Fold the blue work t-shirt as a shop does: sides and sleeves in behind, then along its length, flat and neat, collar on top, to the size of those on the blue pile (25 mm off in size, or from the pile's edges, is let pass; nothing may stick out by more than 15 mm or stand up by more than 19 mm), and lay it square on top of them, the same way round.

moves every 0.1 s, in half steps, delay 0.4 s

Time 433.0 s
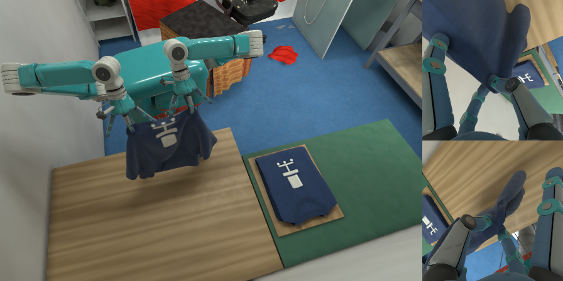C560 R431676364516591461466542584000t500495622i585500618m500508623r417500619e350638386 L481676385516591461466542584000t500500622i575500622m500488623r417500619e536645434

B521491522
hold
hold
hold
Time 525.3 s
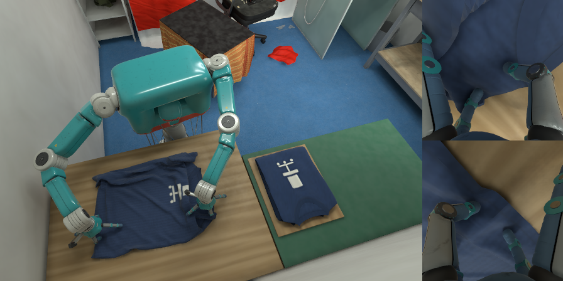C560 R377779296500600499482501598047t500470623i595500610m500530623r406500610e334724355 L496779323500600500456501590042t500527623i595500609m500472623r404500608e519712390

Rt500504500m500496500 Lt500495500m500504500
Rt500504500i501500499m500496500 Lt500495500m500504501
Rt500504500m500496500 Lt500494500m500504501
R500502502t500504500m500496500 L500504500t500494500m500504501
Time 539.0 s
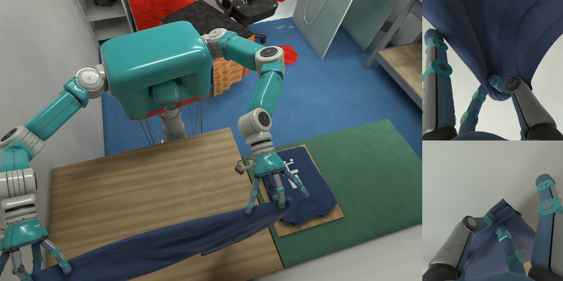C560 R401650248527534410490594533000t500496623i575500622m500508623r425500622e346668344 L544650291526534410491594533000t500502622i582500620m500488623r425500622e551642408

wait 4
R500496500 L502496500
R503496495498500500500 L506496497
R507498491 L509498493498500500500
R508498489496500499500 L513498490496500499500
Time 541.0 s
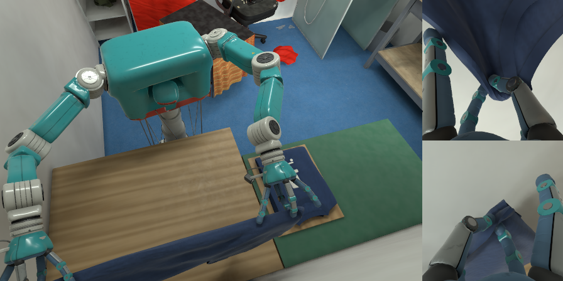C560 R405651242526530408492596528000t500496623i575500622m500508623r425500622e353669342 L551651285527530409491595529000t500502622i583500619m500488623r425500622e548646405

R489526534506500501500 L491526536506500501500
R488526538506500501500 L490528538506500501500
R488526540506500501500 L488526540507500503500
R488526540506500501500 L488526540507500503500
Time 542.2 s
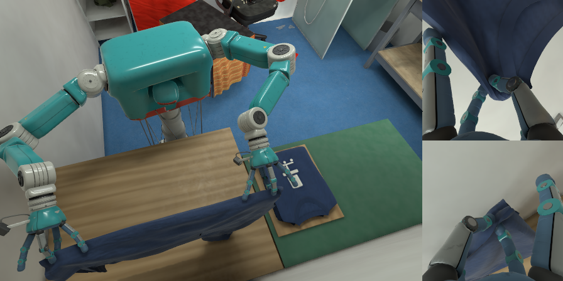C560 R399669262525542413488591540000t500496623i575500622m500508623r425500622e336674351 L545669305526542413487591541000t500502622i583500619m500488623r425500622e563646416

R489530536507500503500e473488524 L490528538507500503500
R487528536509500503500e477484522 L491530538509500503500
R487530536509500503500e479490521 L489530536509498503500
R489530536508500501500e479498521 L489530536508500501500
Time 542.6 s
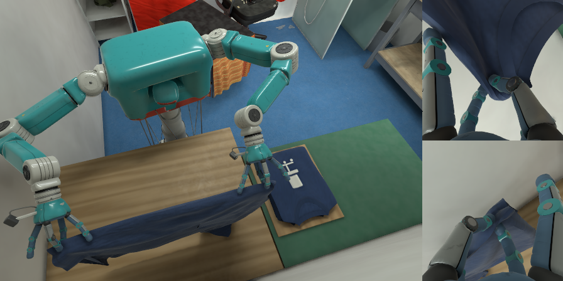C560 R397676269524548415487588546000t500496623i575500622m500508623r425500622e330674356 L543676313525548416486588546000t500502622i583500619m500488623r425500622e566647419

R489530536508500501500e481496521 L489528536508500501500
R489530536509500503500e483488521 L491530536509500503500
R489530536509500503500e483490521 L489530536509500503500
R489530536509500503500e485486520 L489530536509500503500
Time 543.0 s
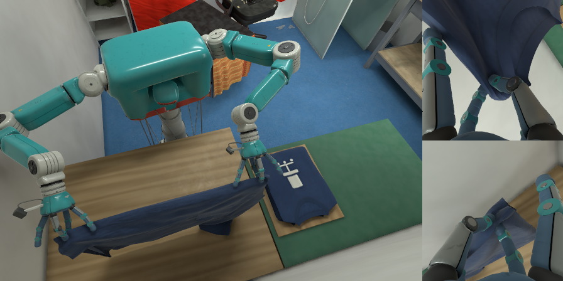C560 R395683277523553418485585551000t500496623i575500622m500508623r425500622e325672361 L540683320524553419484585551000t500502622i583500619m500488623r425500622e569648422

R489530534509500503500e485484520 L489528536507500503500
R489530536509500503500e485490520 L489530536509500503500
R489528536509500503500e483486523 L491530536508500501500
R489530534508500501500 L491530536509500503500
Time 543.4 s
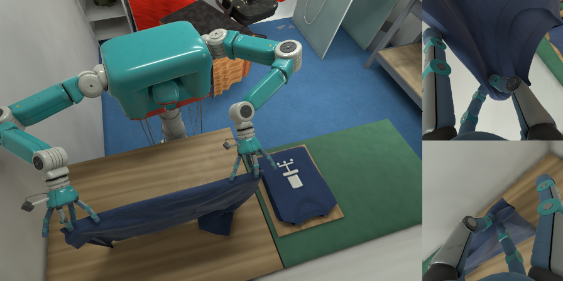C560 R393691285523558422484581556000t500496623i575500622m500508623r425500622e321670365 L538691328523559422483581556000t500502622i583500619m500488623r425500622e571650424

R489530534508500501500 L489528536509500503500
R487528536509500503500 L489528536509500503500
R489530536509500503500 L489530536509500503500
R489530536509500503500 L489530536509500503500
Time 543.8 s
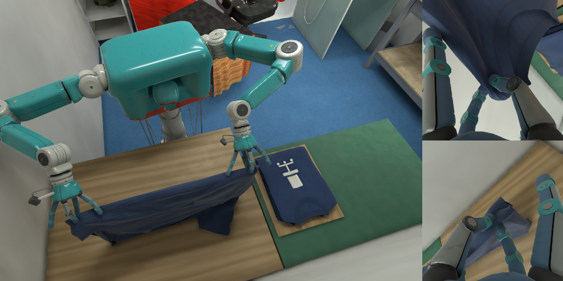C560 R390698292521563426482577561000t500496623i575500622m500508623r425500622e318667370 L536698335522564426482577561000t500502622i583500619m500488623r425500622e573651426

R489530536509500503500 L489530536508500501500
R489530536509500503500 L491530536508500501500
R487530534509500503500 L491530536509500503500e505504505
R489530534508500501500 L489530536507500503500
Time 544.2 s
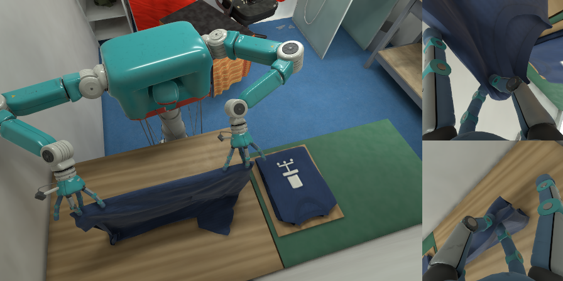C560 R388706300520568430481573566000t500496623i575500622m500508623r425500622e316663374 L533706343520569430480573566000t500502622i583500619m500488623r425500622e575653428

R489530536508500501500 L489528536507500503500
R489530536509500503500 L489530536509500503500
R489528536507500503500 L489530536509500503500
R489528534507500503500 L489530534509500503500
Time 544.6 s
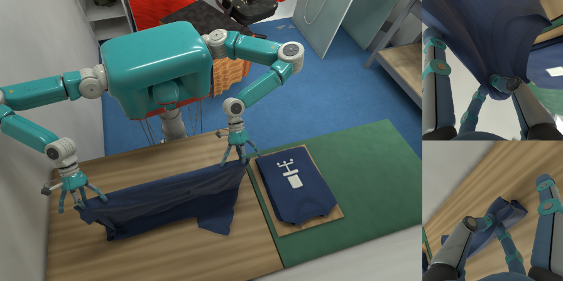C560 R386714308519573435479568570000t500496623i575500622m500508623r425500622e315657378 L531714352519573435479568570000t500502622i583500619m500488623r425500622e576655429

R489528532508500501500 L491528532508500501500
R490526530506500501500 L491526532506500501500
R492522526506500501500 L492520527504500501500
R493516521504500501500 L495514521504500501500
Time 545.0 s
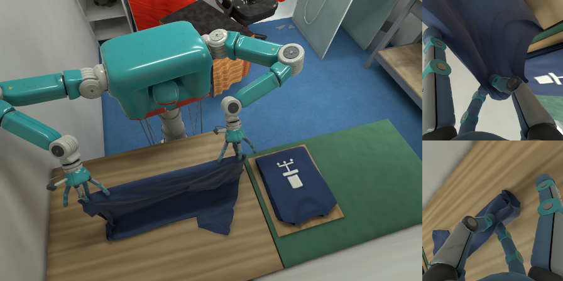C560 R383721316517577439478563574000t500496623i575500622m500508623r425500622e315653380 L529721359518578439477563574000t500502623i583500619m500488623r425500622e577658430

R496510515 L496510513504500501500
R497504509502500502500 L497504509
L499500504
hold
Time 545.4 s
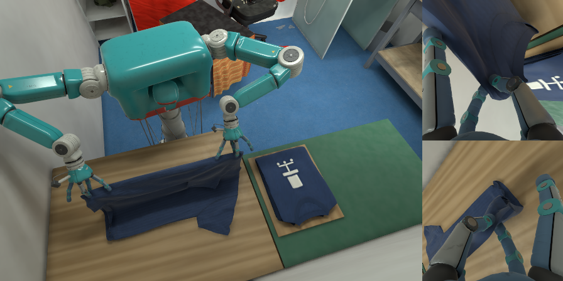C560 R382726321517580442478560577000t500496623i575500622m500508623r425500622e315651381 L527726364517580442477560576000t500502623i583500619m500488623r425500622e577661430

hold
hold
hold
R500498500
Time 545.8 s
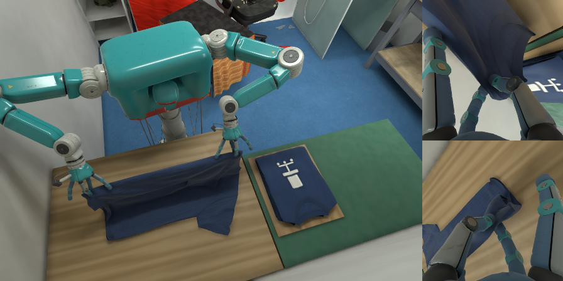C560 R381728322516581443477559577000t500496623i575500622m500508623r425500622e315651381 L527728366517581443477559577000t500502623i583500619m500489623r425500622e578661430

L500498500
R500498500
hold
hold
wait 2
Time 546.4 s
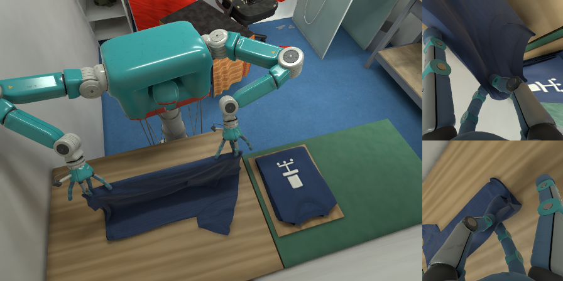C560 R382728322516581443477559577000t500496623i575500622m500508623r425500622e315652381 L527728365517581443477559577000t500502623i583500619m500489623r425500622e577662430

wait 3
R497498505 L503500504502500500500
R495500507502500500500 L503502508
R496504511506500501500 L500506512502500500500
R494510515508500501500 L496510515504500501500
R493516519508500501500 L495516519506500501500
R493520523510500502500 L494520525506500501500
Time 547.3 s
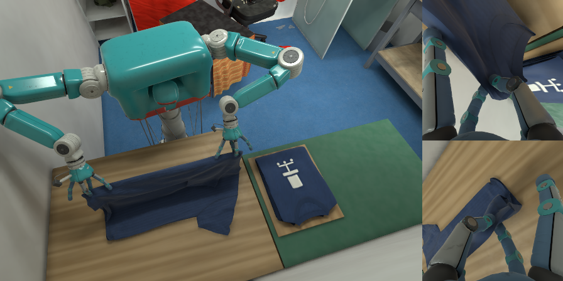C560 R381728322516581443477559577000t500496623i575500622m500508623r425500622e315652381 L527728366517581444477559578000t500502623i583500619m500489623r425500622e578662430

R492522529513500504500 L492524529509500503500
R491526532515500504500 L491526532509500503500
R491528532515500504500 L491528534509500503500t500470472
R491530534513500504500 L491528534509500503500
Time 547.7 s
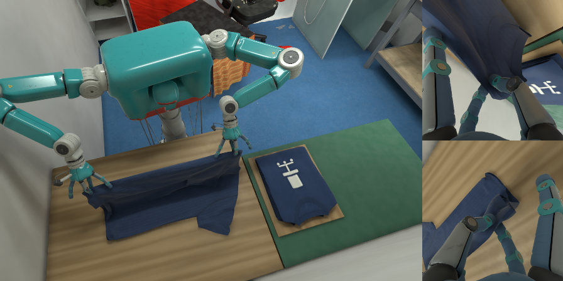C560 R380731325516584448477555580000t500496623i575500622m500508623r425500622e315651381 L526731368516583446477556579000t500502623i583500619m500489623r425500622e578663430

R491528534511500504500 L491528534509500503500
R489528534511500504500 L491528534508500501500
R489530534510500502500 L489528534506500501500e499514496
R491530534510500502500 L489528534507500503500
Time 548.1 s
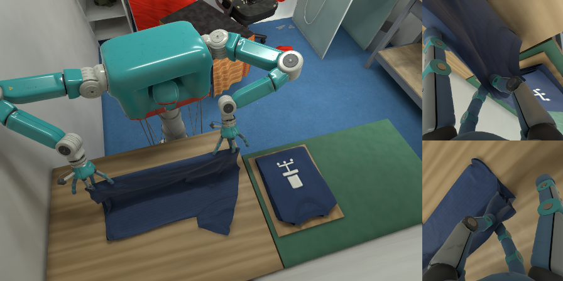C560 R378737332513589457475545586000t500496623i575500622m500508623r425500622e314653381 L525737375514586452475551583000t500502623i583500619m500489623r425500622e578666430

R491528534510500502500 L491530534507500503500
R491528534510500502500 L491530534506500501500
R489528534509500503500 L491528534504500501500
R489530534507500503500 L489528534504500501500
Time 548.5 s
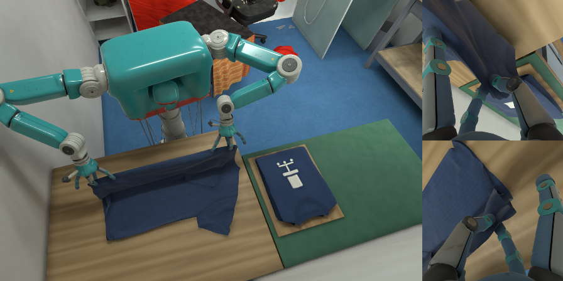C560 R376744339511593464474537589000t500496623i575500622m500508623r425500622e313656381 L522744382513589456475546585000t500502623i583500619m500489623r425500622e578670430

R491530534504500501500 L489530534506500501500
R491530532 L491528534
R491530534 L491528534504500501500
R491528534e487530518 L491530534
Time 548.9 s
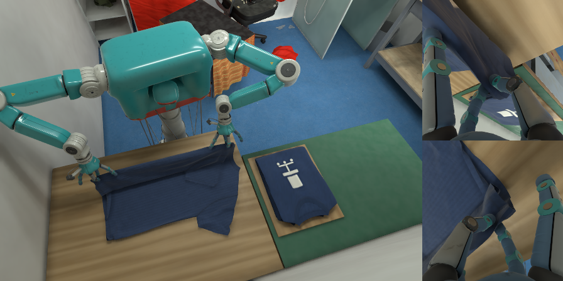C560 R374751346509595471473530592000t500496623i575500622m500508623r425500622e312660381 L520751390512591460474542587000t500502623i583500619m500489623r425500622e578676430

R491530534e482544529 L489528534502500502500
R491530534498498498500e480546539 L489528534502500502500
R489530534496498499500e482544543 L491528534504500499500
R489528536496500499500e484538543 L491530534504500499500
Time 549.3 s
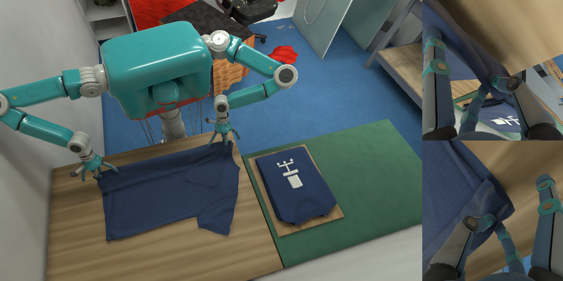C560 R372759354508596473473528592000t500496623i575500622m500508623r425500622e310665383 L518759397511592464474538589000t500502623i583500619m500489623r425500622e578682431

R491528534494500499500e488534538 L491528532502500502500
R493528533493500497500e488542552 L491528532
R497528531493500497500e484560581 L493526531502500500500
R498524527491500497500e490582623 L492522527
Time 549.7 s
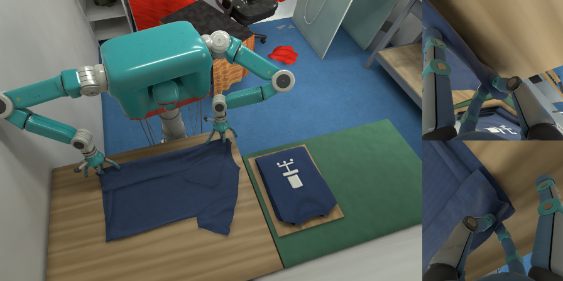C560 R370767362509595471473530591000t500496623i575500622m500508623r425500622e306677393 L516767405511593466474536590000t500502623i583500619m500489623r425500622e577691432

R497518521491500497500e502582637 L493516521
R494512517e514568623 L494512517
R496508511496500499500e519546586 L498508510
R499504506e514526551 L499504506
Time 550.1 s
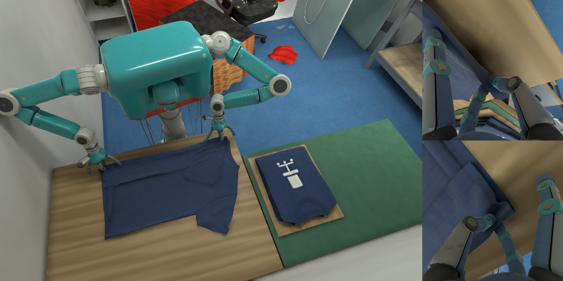C560 R368773368510594467474534590000t500496623i575500622m500508623r425500622e303685403 L514773411510594467473535590000t500502623i583500619m500489623r425500622e576697434

Re507512521
R500498502
hold
hold
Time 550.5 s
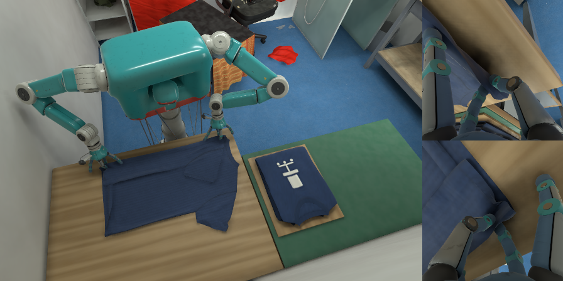C560 R367776371511592463474539589000t500496623i575500622m500508623r425500622e305699429 L513776415510594467473534590000t500502623i583500619m500489623r425500622e575700436

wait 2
Rt500531472i501500500m500459457
Rt500519483i506500497m500470473r494500497
Rt500495496i514500492m500497493r486500492
Rt500477500i515500491m500521500r485500491
Rt500471501m500527501r489500493
Rt500475502i509500493m500526503r490500492
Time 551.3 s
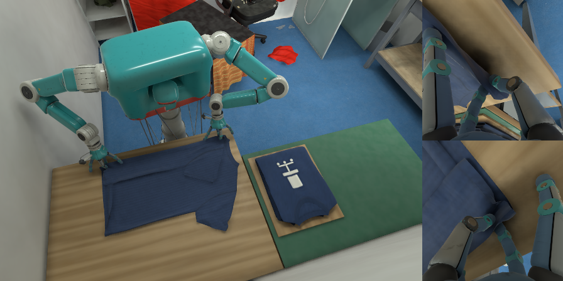C560 R367776372511592462474539588000t500496623i575500622m500508623r425500622e306700432 L513776415510594467473534590000t500502623i583500619m500489623r425500622e575701436

Rt500489500m500513501
Rt500498500m500504500
Ri503500497
Rt500501500i503500497m500499500
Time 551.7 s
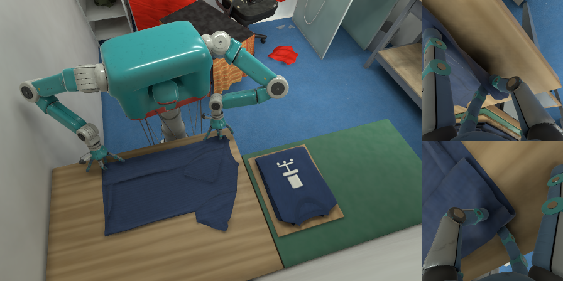C560 R367776372511592462474539588040t500472623i591500613m500526623r410500614e306700431 L513776415510594467473534590000t500502623i583500619m500489623r425500622e575701436

Rt500501500i503500497
Ri502500498
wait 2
Ri502500498
hold
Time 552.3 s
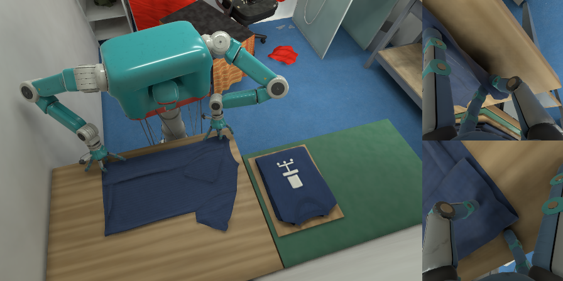C560 R367776372511592462474539588051t500467623i593500612m500532623r404500608e306700431 L513776415510594467473534590000t500502623i583500619m500489623r425500622e575701436

Ri502500498
Ri504500496
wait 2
R500496500502500502500
R500492500504500501500
R500490500507500503500
R498488500510500502500
R498486498513500504500
R500484498513500506500
R500482500515500506500
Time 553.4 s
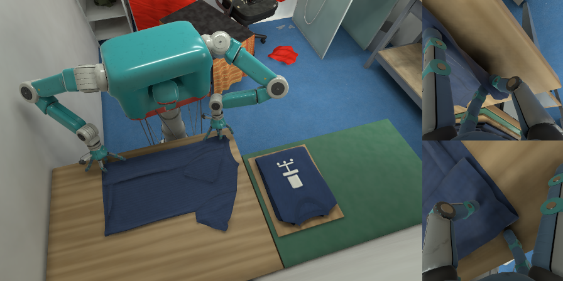C560 R367776372511593464474538589051t500467623i592500612m500532623r404500608e306700430 L513776415510594467473534590000t500502623i583500619m500489623r425500622e575701436

R498480498517498506500
R496480499519498505500
R498480498519500505500
R499482494519500505500
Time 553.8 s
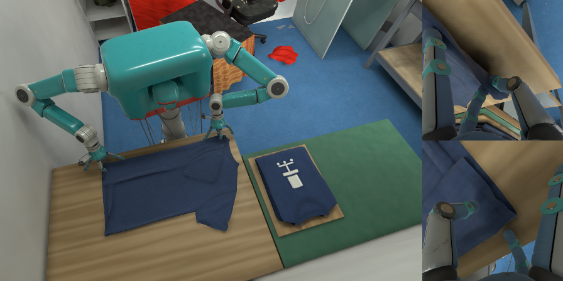C560 R367773372508596472473529592051t500467623i592500612m500532623r404500608e305699424 L513776415510594467473534590000t500502623i583500619m500489623r425500622e575701436

R503482481517500506500
R509482464515500506500
R515484449515500506500
R520486442515500506500
